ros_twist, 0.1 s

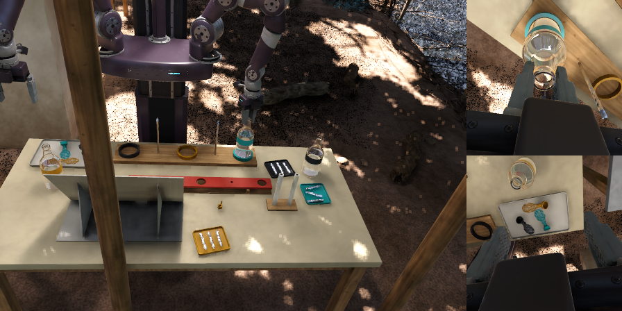R 322 -432 373, 0 0 -100, 0 -100 0, 94. L 142 379 207, 1 0 -100, 50 -86 0, 26. Base. Camera 1457 138 1071, -77 12 -62, 7 99 10

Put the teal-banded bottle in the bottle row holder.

right_twist: {linear: {x: 0.000, y: 0.000, z: 0.000}, angular: {x: 0.00, y: 0.00, z: 0.00}}
right_gripper: {position: 0.094}
left_twist: {linear: {x: -0.001, y: 0.000, z: -0.006}, angular: {x: 0.04, y: 0.02, z: 0.04}}
left_gripper: {position: 0.016}
cmd_vel: {linear: {x: 0.000, y: 0.000}, angular: {z: 0.00}}
